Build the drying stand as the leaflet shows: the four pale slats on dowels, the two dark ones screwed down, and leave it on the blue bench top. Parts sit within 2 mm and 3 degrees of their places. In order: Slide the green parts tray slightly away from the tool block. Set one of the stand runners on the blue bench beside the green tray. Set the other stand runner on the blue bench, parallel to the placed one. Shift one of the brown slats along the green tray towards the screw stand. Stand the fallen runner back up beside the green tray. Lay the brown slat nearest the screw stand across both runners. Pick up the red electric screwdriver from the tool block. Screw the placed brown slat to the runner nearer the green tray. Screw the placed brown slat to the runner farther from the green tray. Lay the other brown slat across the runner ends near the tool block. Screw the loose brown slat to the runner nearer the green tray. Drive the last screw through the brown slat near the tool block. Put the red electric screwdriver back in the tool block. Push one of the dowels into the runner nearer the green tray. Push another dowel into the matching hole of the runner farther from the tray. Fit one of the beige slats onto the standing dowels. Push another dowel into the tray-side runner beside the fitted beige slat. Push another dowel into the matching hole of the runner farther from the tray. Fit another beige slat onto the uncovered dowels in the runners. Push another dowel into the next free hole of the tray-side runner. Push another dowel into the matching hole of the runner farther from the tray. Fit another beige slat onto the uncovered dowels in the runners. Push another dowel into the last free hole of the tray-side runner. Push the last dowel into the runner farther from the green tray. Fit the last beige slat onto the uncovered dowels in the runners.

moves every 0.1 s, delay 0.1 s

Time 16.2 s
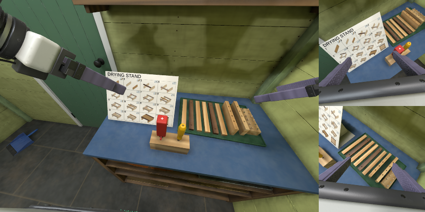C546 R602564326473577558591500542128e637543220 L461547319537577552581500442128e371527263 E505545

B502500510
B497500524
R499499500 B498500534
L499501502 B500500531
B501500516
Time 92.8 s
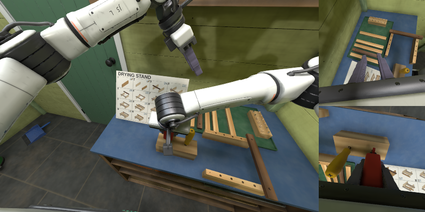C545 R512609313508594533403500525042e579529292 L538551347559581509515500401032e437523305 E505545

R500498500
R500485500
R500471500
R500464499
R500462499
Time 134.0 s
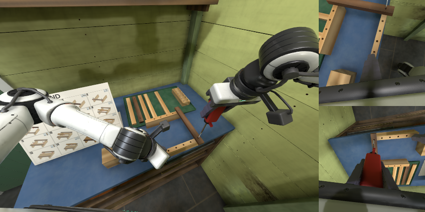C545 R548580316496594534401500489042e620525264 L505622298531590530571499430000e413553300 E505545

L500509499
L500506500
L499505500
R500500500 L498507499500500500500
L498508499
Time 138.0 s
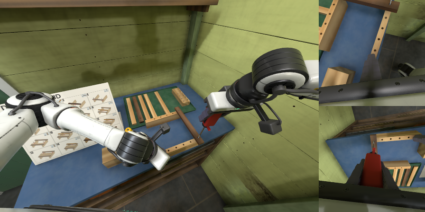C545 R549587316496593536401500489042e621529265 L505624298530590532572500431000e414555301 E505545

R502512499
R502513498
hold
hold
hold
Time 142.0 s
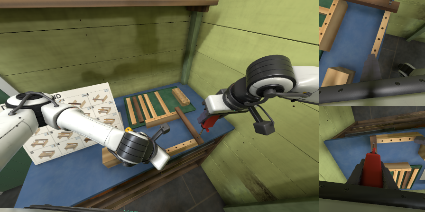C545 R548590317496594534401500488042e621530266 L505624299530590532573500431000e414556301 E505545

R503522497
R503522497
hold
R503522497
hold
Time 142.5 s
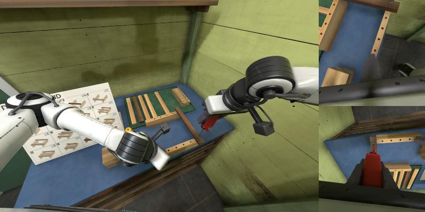C545 R548591317496594534401500488042e621531266 L505624299530590532573500431000e414556301 E505545

R503522497
hold
hold
R503522496
hold
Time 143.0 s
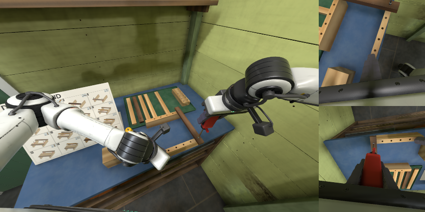C545 R548591317496594534401500488042e621531266 L505624299530590532573500431000e414556301 E505545

R504522497
R504522497
hold
hold
R503522497
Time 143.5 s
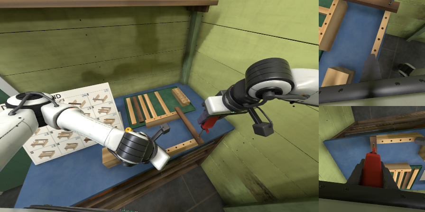C545 R548591317495594534401500488042e621531265 L505624299530590532573500431000e414556301 E505545

hold
hold
hold
hold
R504521496
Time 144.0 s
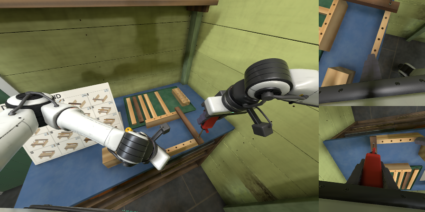C545 R548592317496594534401500488042e621531266 L505624298530590532573500431000e414556301 E505545

R504522496
hold
hold
hold
hold
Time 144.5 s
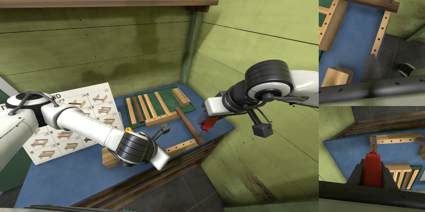C545 R548592317495594535401500487042e621531265 L505624298530590532573500431000e414556301 E505545

hold
R504522497
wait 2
R503514498497503499500
R502507499498503500500
R501502500499503500500
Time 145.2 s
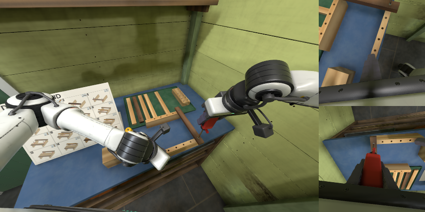C545 R548592316495594535401500487042e621531265 L505624298530590532572500431000e414555301 E505545

R500498500
R500494500
R500489501
R500492501
hold
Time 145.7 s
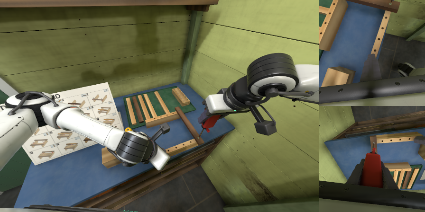C545 R548589316496594534401500489042e620530265 L505624298530590532572500431000e413555300 E505545

hold
R500500500
hold
R500501500
hold
hold
R500500500
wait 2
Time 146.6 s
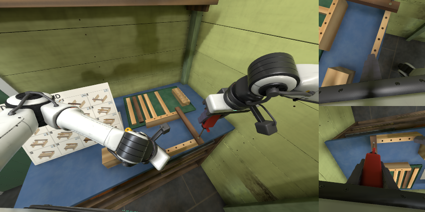C545 R548589316496594534401500489042e621530265 L505624298530590532572500431000e413555300 E505545

L499504500499500501537
L499498501
L498483503499496501500e503487504
L497469508500491500500e504481505
L490471520501487500500e495482502
L483482533500484500500
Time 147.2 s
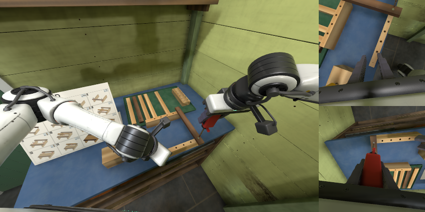C545 R548589316496594534401500489042e621530265 L504617299527591533577500436037e414551301 E505545

L478493543500484500500
L476501546500485500500
L476504547501485500500
L476505547501485500500
L475505547501485500500e492498496
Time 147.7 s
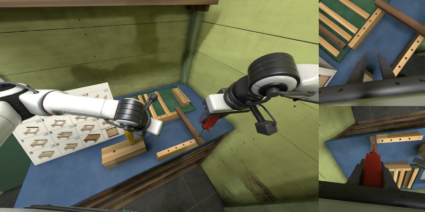C545 R548589316496594534401500489042e621530265 L491613325515590540593500464037e405548298 E505545

L475505547501485500500e495496498
L475504547501485500500
L476504546501485500500
L476504546501485500500
L476504546501485500500
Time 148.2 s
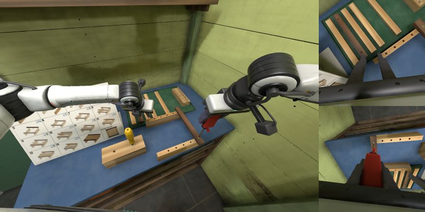C545 R548589316496594534401500489042e621530265 L479615348505590543599500489037e404547298 E505545

L475505546501485500500
L476506545501485500500
L478511543501485500500
L480518538501485500500
L486527525501486500500
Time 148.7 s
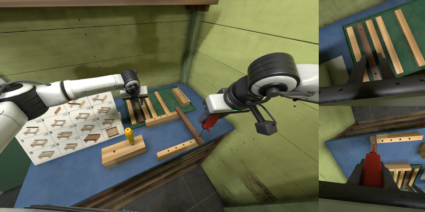C545 R548589316496594534401500489042e620530265 L465620375491590542598500521037e413550301 E505545

L492531513501488501500
L497521504501493501500
L500507501
hold
hold
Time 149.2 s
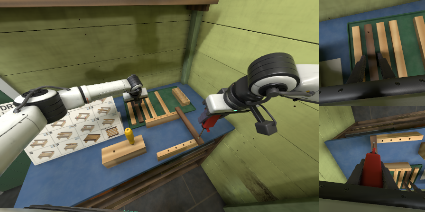C545 R548589316496594534401500489042e620530265 L461630381484590541594500535037e418555302 E505545

L500507500
L499514500
L499516500
L500514500
L500509499
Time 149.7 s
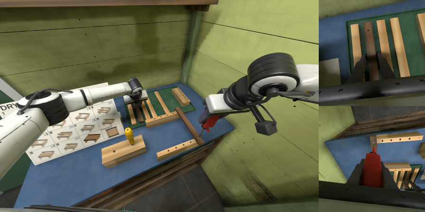C545 R548589316496594534401500489042e621530265 L461635381484590541594500535037e420557301 E505545

hold
hold
hold
L500500500500500499463
hold
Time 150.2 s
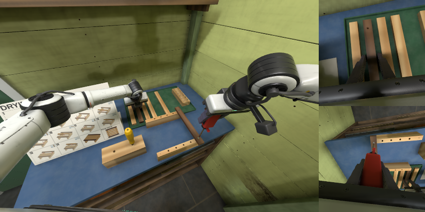C545 R548589316496594534401500489042e620530265 L461637380485590541594500535037e420558301 E505545

hold
hold
hold
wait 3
L501485500
L501468500e495483503
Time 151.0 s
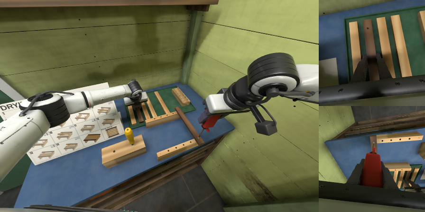C545 R548589316496594534401500489042e621530265 L461637380485590541594499535027e419558301 E505545

L501454499e492475503
L502452494
L511466477
L520484460
L525495452
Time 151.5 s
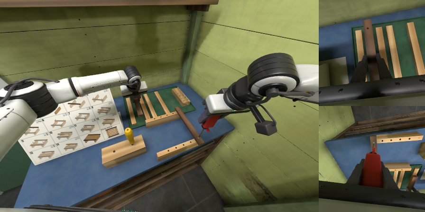C545 R548589316496594534401500489042e621530265 L465616373486590541594499535027e413548301 E505545

L525499451
L526502451
L526502450
L526502450
L526501450e517502505
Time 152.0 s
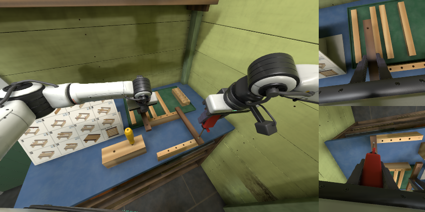C545 R548589316496594534401500489042e621530265 L478615347485590542594499535027e416550302 E505545

L526502450
L525503452
L521511460
L516517471
L508513484
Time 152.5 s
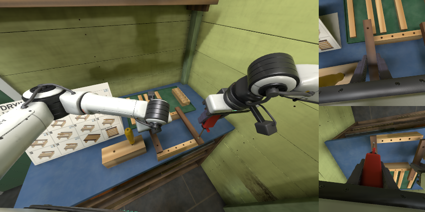C545 R548589316496594534401500489042e620530265 L491619322485590542594499535027e427554304 E505545

hold
hold
hold
L501501502
L501503503
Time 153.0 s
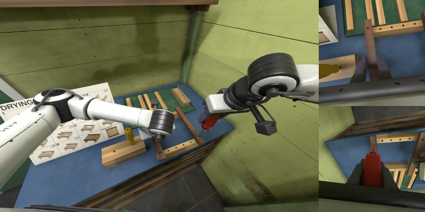C545 R548589316496594534401500489042e621530265 L492621320485590541594499535027e428555304 E505545

hold
hold
L500502500
L500504500
L500503500
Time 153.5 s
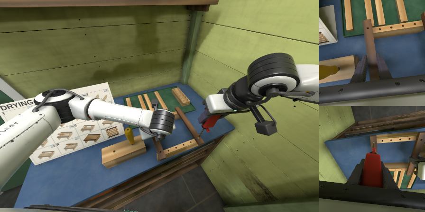C545 R548589316496594534401500489042e621530265 L492622321485590541594499535027e428556304 E505545

L500502500
hold
hold
L500500499500500500510
hold
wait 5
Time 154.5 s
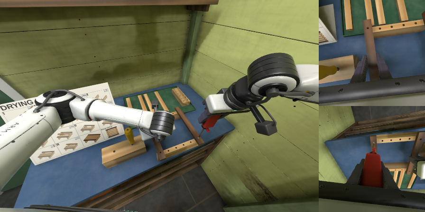C545 R548589316496594534401500489042e621530265 L492623321485590541594499535027e428556304 E505545

hold
hold
hold
hold
L500495500
L500489500
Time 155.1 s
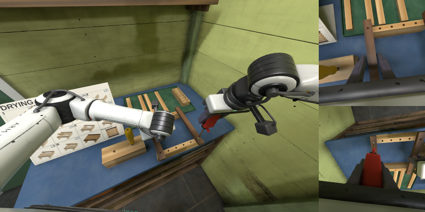C545 R548589316496594534401500489042e621530265 L492623320485590541594499535037e428556304 E505545

L500489500
L500492501
hold
L500499500
hold
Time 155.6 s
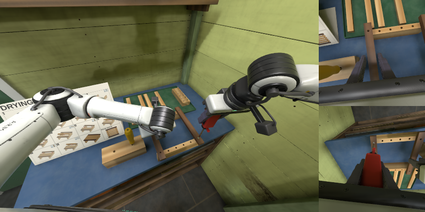C545 R548589316496594534401500489042e621530265 L492619321485590541594499535037e428554304 E505545

hold
L500490500500505500463
L501479501500510500500
L502470504500513500500
L502465507500515500500
L502463509500516500500
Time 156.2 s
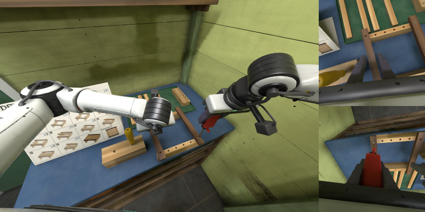C545 R548589316496594534401500489042e621530265 L493607322493590543599499517016e423547304 E505545

L502462509500516500500
L502463508500516500500
L502465508500516500500
L502467508500516500500
L502467507500516500500e487480495
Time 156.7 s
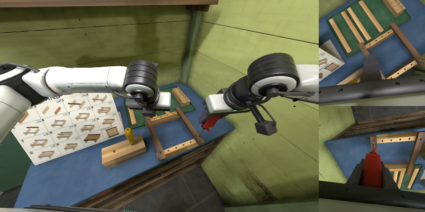C545 R548589316496594534401500489042e621530265 L494587327507590543599499486000e415537303 E505545

L502468507500516500500e489482495
L501471507500515500500
L501482504500509500500
hold
L500500500
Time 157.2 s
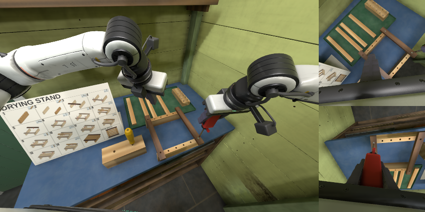C545 R548590316496594534401500489042e621530265 L495575329515590541594499466000e411531301 E505545

hold
hold
hold
R500484500
R500469500
R500464499
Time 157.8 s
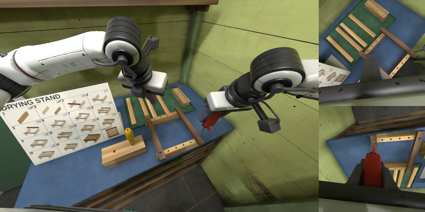C545 R548583316496594534401499489042e620527265 L495575329515590541594500466000e411531301 E505545

R500468499
R500480500
hold
hold
hold
B500500504
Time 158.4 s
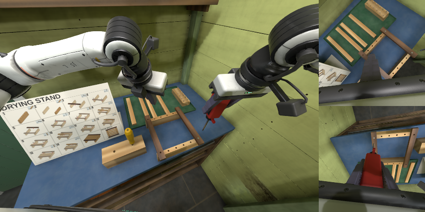C545 R548575316496594534401500489042e619524265 L495575329515590541594500466000e411531301 E505545

B500500515
B500500530
R498499500 L498500500 B500500544
B500500556
B500500564
